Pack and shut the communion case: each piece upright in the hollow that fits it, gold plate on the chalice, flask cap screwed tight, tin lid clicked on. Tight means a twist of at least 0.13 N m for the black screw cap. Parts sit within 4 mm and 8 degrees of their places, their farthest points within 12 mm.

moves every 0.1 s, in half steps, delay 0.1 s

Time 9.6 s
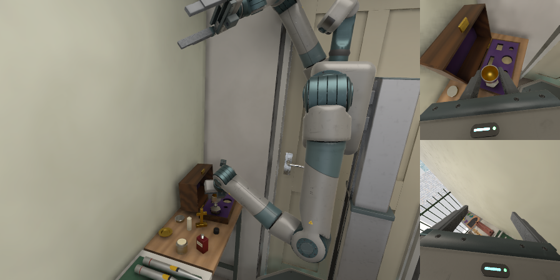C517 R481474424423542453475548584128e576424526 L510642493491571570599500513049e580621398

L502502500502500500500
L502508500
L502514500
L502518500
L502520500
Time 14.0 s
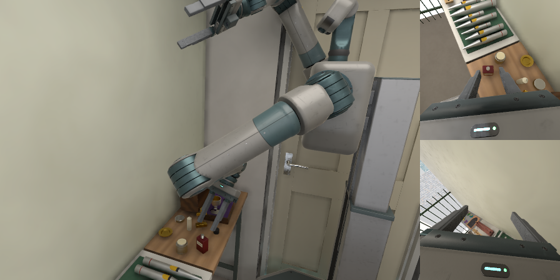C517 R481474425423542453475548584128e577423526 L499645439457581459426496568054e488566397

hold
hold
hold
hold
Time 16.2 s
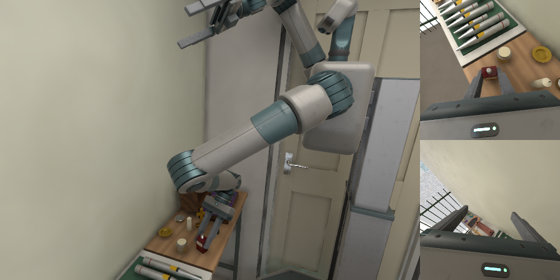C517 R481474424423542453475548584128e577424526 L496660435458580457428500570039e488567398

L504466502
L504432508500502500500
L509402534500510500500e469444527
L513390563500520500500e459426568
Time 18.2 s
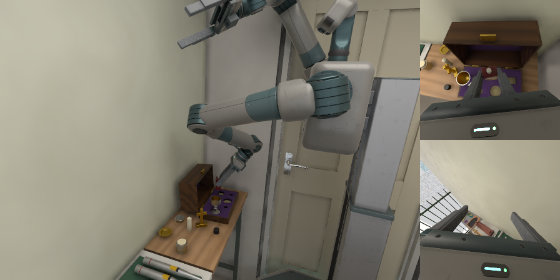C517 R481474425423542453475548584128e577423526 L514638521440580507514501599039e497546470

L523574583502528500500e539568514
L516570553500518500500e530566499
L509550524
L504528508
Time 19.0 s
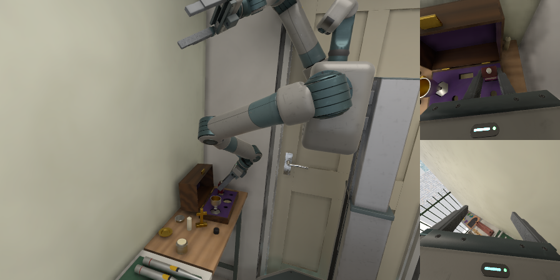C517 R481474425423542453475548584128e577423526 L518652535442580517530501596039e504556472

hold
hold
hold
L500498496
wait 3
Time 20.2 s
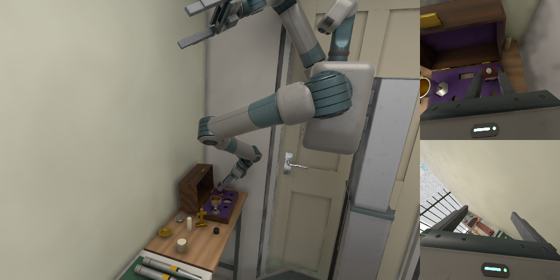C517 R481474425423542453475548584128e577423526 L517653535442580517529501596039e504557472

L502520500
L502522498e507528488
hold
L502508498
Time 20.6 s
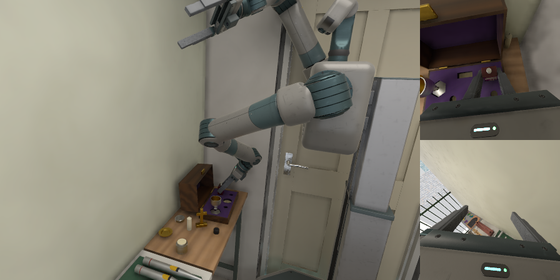C517 R481474425423542453475548584128e577423526 L517656535442580517530500596039e505560471

hold
hold
hold
hold
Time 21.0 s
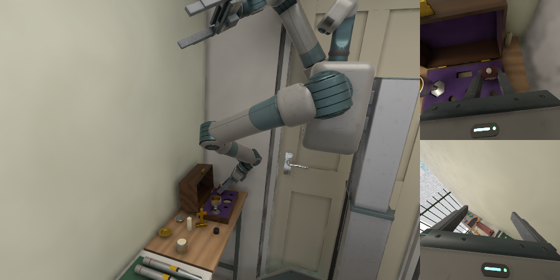C517 R481474425423542453475548584128e577423526 L517656535442580518530500596039e505561470

L500500498500500500510
L500500498500500500509
hold
L502498500
L502498500
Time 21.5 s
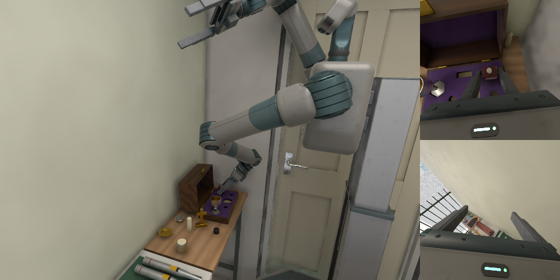C517 R481474425423542453475548584128e577424526 L517657535442580518530500596048e505561470

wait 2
L510468496
L520436495
L530398491
L537380486500502500500
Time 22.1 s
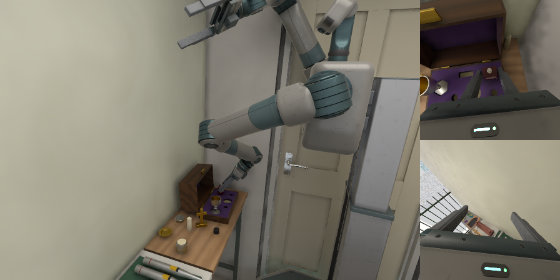C517 R481474425423542453475548584128e577424526 L520649534442580518530500595048e503557471

L539378468500510500500
L538390448502520502488
L533412423502532502500
L526434407504542502500
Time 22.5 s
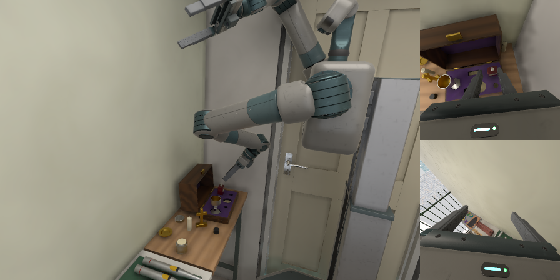C517 R481474425423542453474548584128e577424526 L525632527444579524538499592036e497548469

L512454400504548502500
L498468400504550504500
L482480403502550504500
L470488409502550502500e430464357
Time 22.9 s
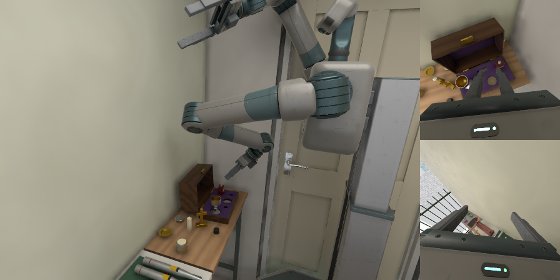C517 R481474425423542453474548584128e577424526 L526626512451578540561498579036e487539457

L460494412504550502500e430478317
L454496412504550502500e437488281
L452496412504552504500e452484262
L452496414504552504500e473478251
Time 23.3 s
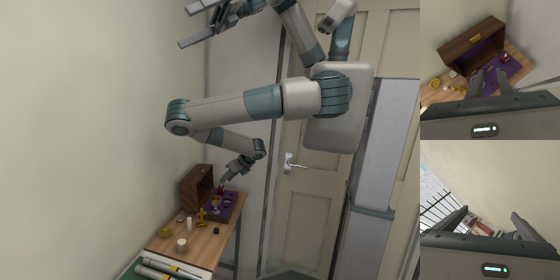C517 R481474425423542453474548584128e577423526 L518625498463576553581498559036e477536426

L452496414506552504500e492464253
L452496416506552502500e507438280
L452498414506552502500
L448500416506552502500
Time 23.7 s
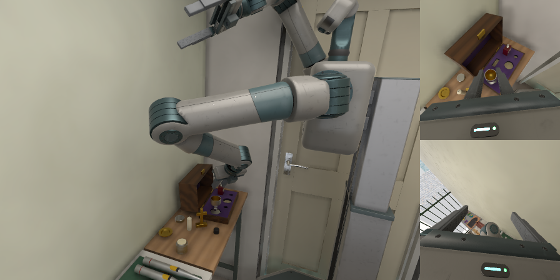C517 R481474424423542453474548584128e577423526 L510625485478574564594498534036e477529390

L442512415504550502500
L431526419504550502500
L419544427504548502500
L409560434504546502500
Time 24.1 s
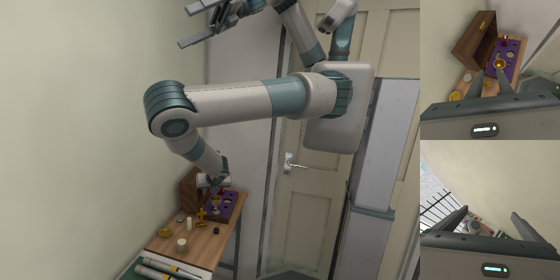C517 R481474424423542453474548584128e577423526 L499628472495572569600499508036e482520369

L404572442502544502500
L408578448500540502500
L428578463500530502500
L453572480500520500500
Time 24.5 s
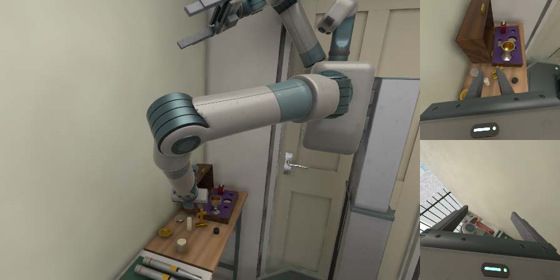C517 R481474424423542453475548584128e577423526 L484640464510571570599500485036e487529361

L476550493
L492528500
hold
L502502502500500502500
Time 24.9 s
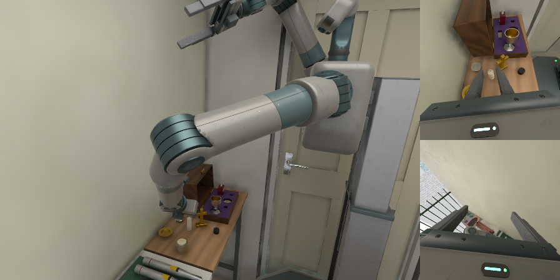C517 R481474425423542453475548584128e577423526 L481647463514571569598500481036e488536361

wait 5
L504496502
hold
hold
L502496502
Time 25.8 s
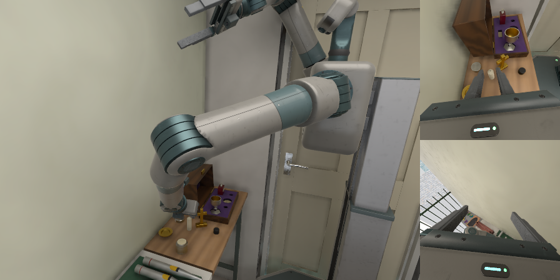C517 R481474424423542453475548584128e577423526 L481647463513571569598500481036e488536361

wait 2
L506520508
L505540516
L507554520
L507556520
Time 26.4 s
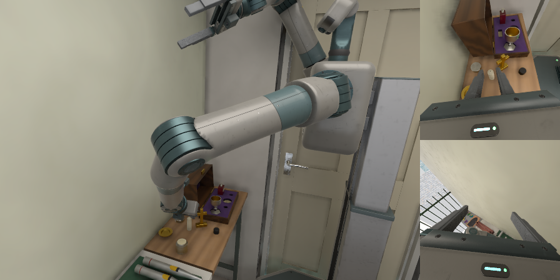C517 R481474424423542453475548584128e577423526 L482650465514571569598500481036e488541364

L507550520
L505544516
L505530512
hold
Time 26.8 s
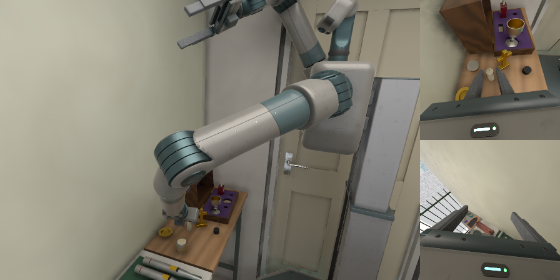C517 R481474425423542453475548584128e577423526 L482658468514571569598500480036e489548367

hold
hold
hold
L502498500500500500464
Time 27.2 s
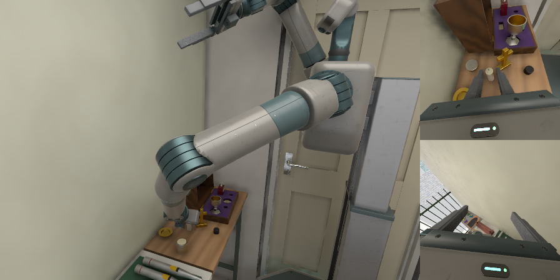C517 R481474424423542453475548584128e577423526 L482660468513571569598500481036e489548367

hold
hold
hold
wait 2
L502466502
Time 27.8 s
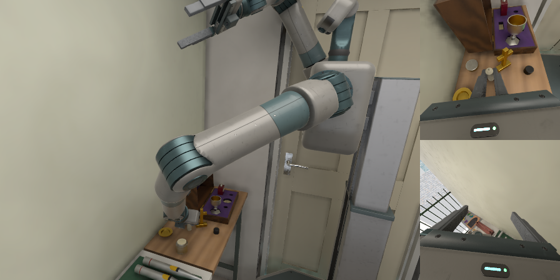C517 R481474424423542453475548584128e577423526 L482660468514571569598500481018e489549367

L502432502
L502394502
L504374502500498500500e476386489
L514368511500492500500
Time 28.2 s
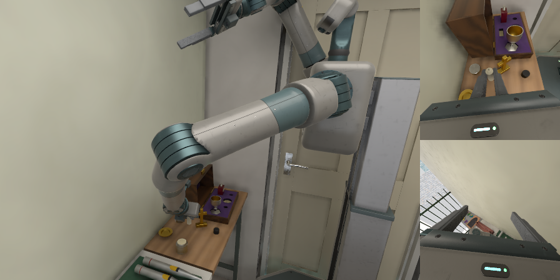C517 R481474424423542453475548584128e577423526 L482647468513571570598501481018e486537365

L525378521500482498500
L539412534500470498500
L548450544500460498500
L556478550500454500500
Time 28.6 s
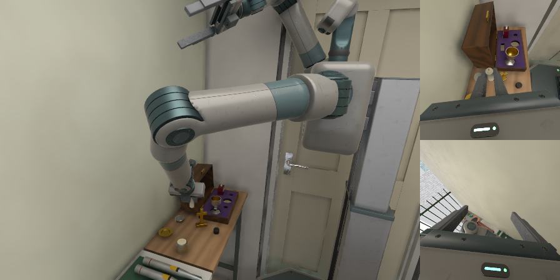C517 R481474424423542453475548584128e577423526 L487632473504571571600500495018e483522368

L558492552500452500500e486536543
L558496552500450500500e494570536
L558498548500450500500e505598528
L560498547500450500500e506610536
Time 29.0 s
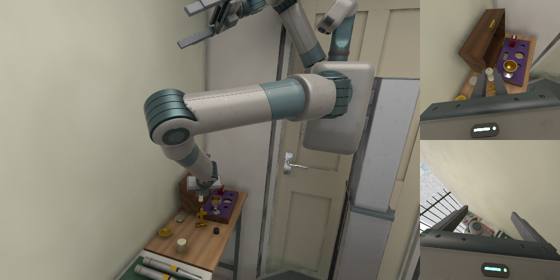C517 R481474425423542453475548584128e577423526 L495631481485571569598500522018e481529374

L560498545500450502500e508616556
L560498547500450502500
L558498546500450502500
L558498546500450500500
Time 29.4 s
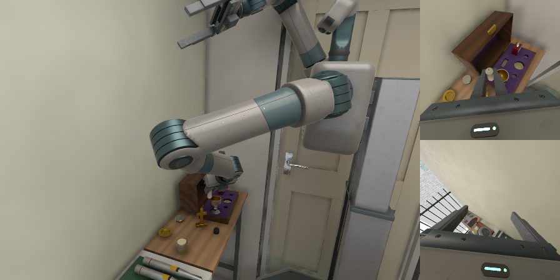C517 R481474424423542453475548584128e577423526 L504631489467571562588500547018e482547385

L560498547500450500500
L560498547500450500500
L562500545500450502500
L560512545500450502500
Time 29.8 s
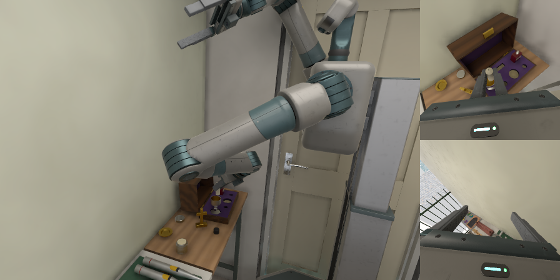C517 R481474425423542453475548584128e577423526 L514631496452571551573500569018e486565405

L558530540500452502500
L545562530500464502500
L529590517500478502500
L514598507
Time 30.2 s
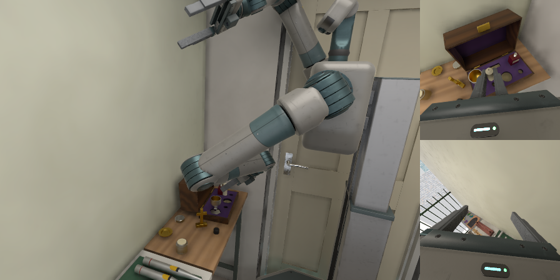C517 R481474425423542453475548584128e577423526 L521639502441571539556500583018e497581421

L506588500
L504558500
hold
hold
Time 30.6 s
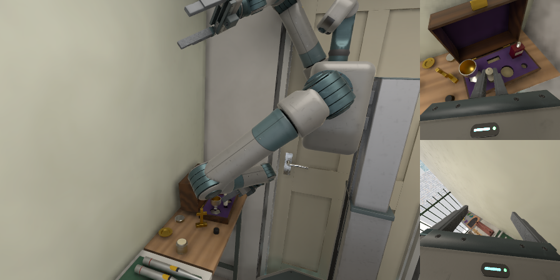C517 R481474424423542453475548584128e577423526 L521651502441570539555500584018e501585420

hold
L502500500
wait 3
L502504502e496496504
L502508502
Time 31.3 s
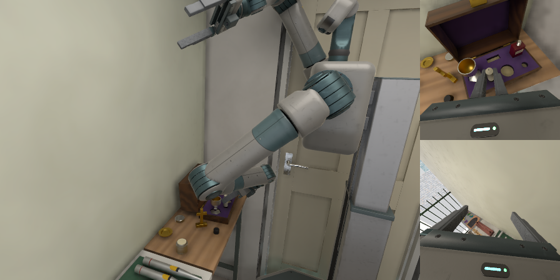C517 R481474424423542453475548584128e577423526 L521651502441571539555500583018e501585420

L502514502
L502518500500500498500
L504522500
L502522500
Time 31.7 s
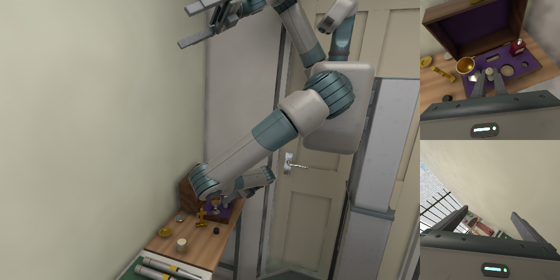C517 R481474425423542453475548584128e577423526 L522653502441571539555500584018e501586420

L502518500500500500500
L502508500
hold
hold
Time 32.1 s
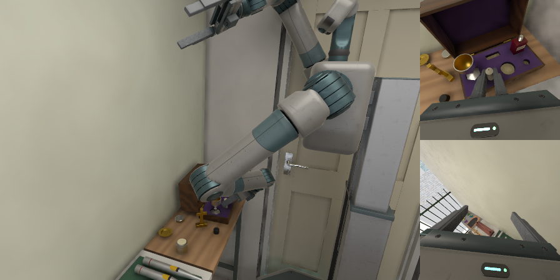C517 R481474424423542453475548584128e577423526 L521656502441571539555500584018e502587420

L502500500500500500510
hold
hold
hold
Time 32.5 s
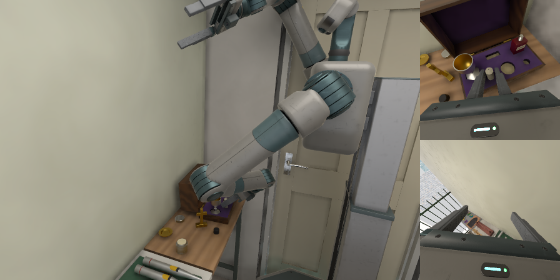C517 R481474425423542453475548584128e577423526 L521656502441571539555500584028e502587420

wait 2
L510470494
L518442489
L525408479500504500500
L521396469500508500500
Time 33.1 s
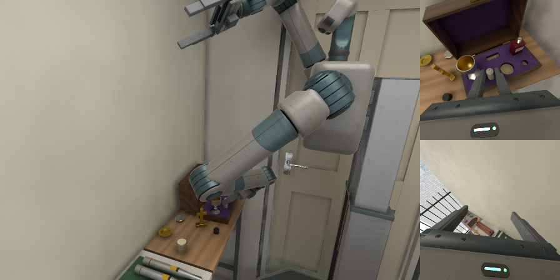C517 R481474425423542453475548584128e577423526 L523649500442571539555500583028e501585419

L496414456500520502500
L464444444500532502533e430410413
L443472438500542502500
L433486435500548500500
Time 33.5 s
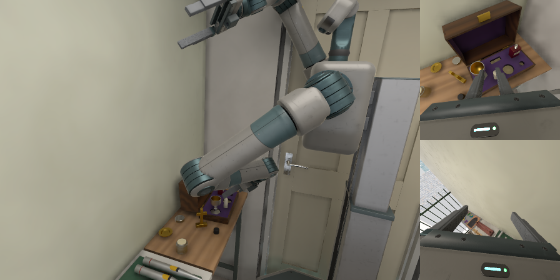C517 R481474425423542453474548584128e577423526 L520639493447570547567500574061e492574409

L431492433500548500500e457382332
L431494433498550500500e478386321
L433494431498550500500e502396318
L433494431500550500500e513396334
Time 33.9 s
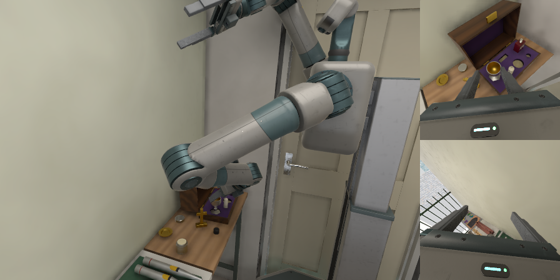C517 R481474424423542453474548584128e577423526 L509638482462571559584500554061e486556382

L435496433500548500500e520402355
L437498437500546500500e527416379
L448510454500538500500
L461520470502528500500
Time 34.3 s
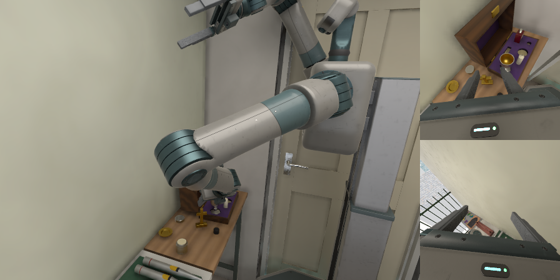C517 R481474424423542453474548584128e577423526 L498638472477571567595501532061e490543361

L479520487
L490514496500508500500
hold
hold
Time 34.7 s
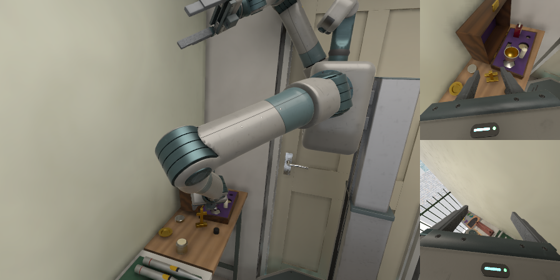C517 R481474425423542453475548584128e577423526 L495641470482571569597500525061e491541359

hold
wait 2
L502518508
L499536514
L499548518500500498500
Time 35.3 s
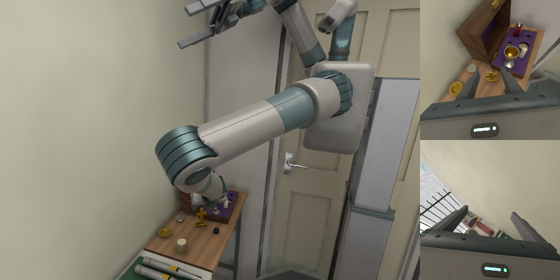C517 R481474424423542453475548584128e577423526 L495642471482571568597500525061e491543361

L499548518
L497544516
L499540514
L500526510
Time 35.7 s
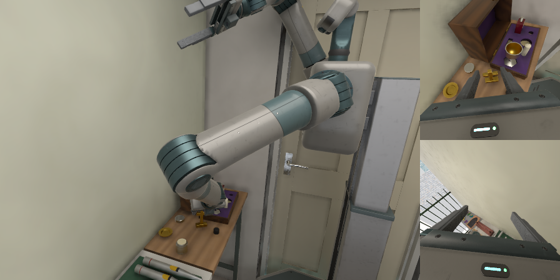C517 R481474425423542453475548584128e577423526 L494650473483571569597499525061e491549364

L502514506
hold
hold
hold
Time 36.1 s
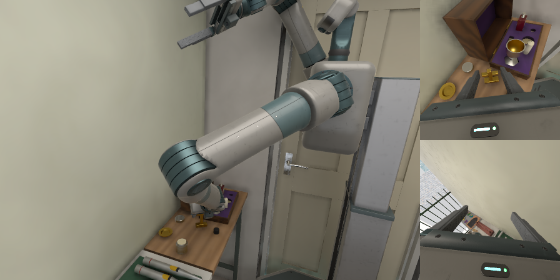C517 R481474424423542453475548584128e577423526 L494653474483571569597499525061e491551365

L502498500500500502460
L502498500500500500460
L502498500500500500460
L502498500500500500490
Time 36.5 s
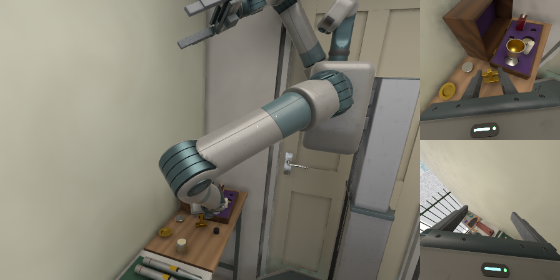C517 R481474424423542453475548584128e577423526 L494653474483571569597500525046e491551365

L502498500500500500490
L502498500500500500490
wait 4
L502464502
L502428504500498500500
L503388516500492502500
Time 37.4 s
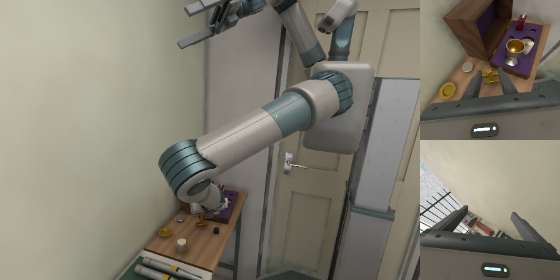C517 R481474424423542453475548584128e577423526 L494649474483571568597499525046e490548365

L509366526500482502500
L514360545500472500500
L520366557502462500500
L521392567502456500500
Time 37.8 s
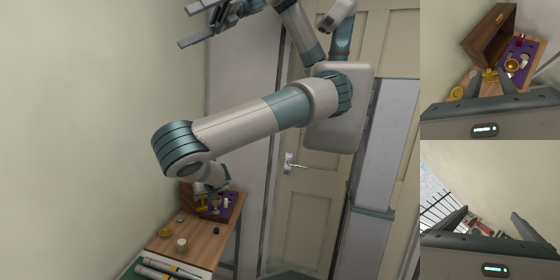C517 R481474424423542453475548584128e577423526 L495629480474571565593500537046e486539368

L525420573502452500500
L525452575502448500500
L527474577502448500500
L527488575502446500500
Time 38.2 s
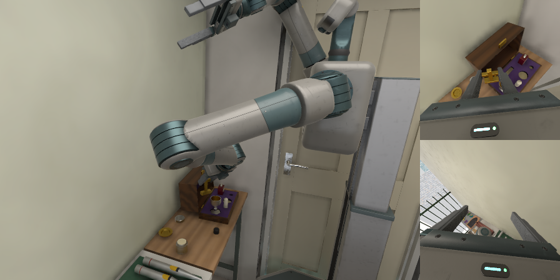C517 R481474425423542453475548584128e577423526 L498619491457571556579500561046e481546388

L527494575502446500500e509580673
L529502575500446500500
L529514575500446500500
L531542575500448500500
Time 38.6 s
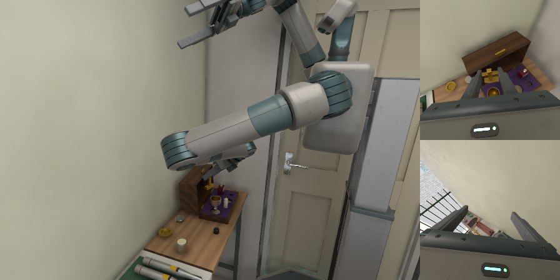C517 R481474425423542453475548584128e577423526 L502620503443571541558500581046e483559415

L529568571502448502500
L527590561502456502500
L524600549502464502500
L517598533502476500500
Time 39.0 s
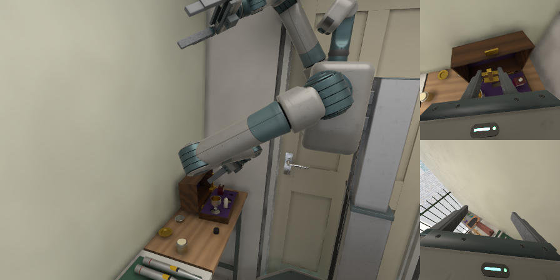C517 R481474425423542453475548584128e577423526 L506632513434571525536500593046e494574434

L511586518500486500500
L506558508
L504530504500498500500
hold
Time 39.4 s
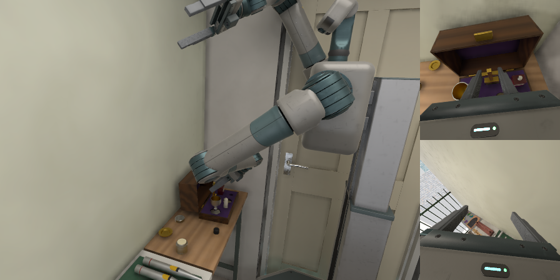C517 R481474425423542453475548584128e577423526 L507644516433571521530500595046e500580437

hold
hold
L502498500
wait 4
L502498498
hold
hold
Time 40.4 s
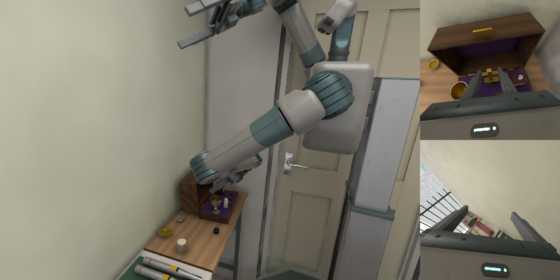C517 R481474425423542453475548584128e577423526 L507645516433571521530500595046e500581437

hold
L502500500
L502506500502498500500
L502512500
L502516500
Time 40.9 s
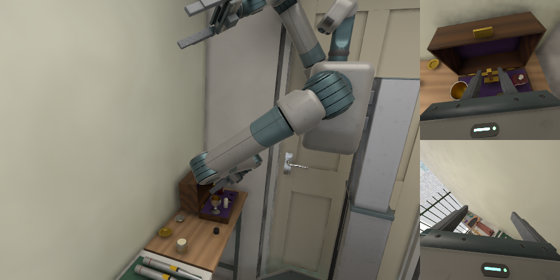C517 R481474425423542453475548584128e577423526 L507645515433571521529500596046e501581437

L504518500
L504518500
L504514498
hold
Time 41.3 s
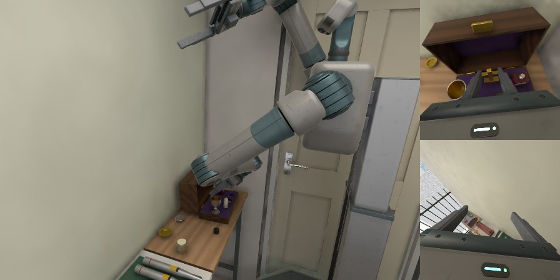C517 R481474425423542453475548584128e577423526 L507649515433571521529499596046e502583436

hold
L502500500
hold
hold
L502502500500500500510
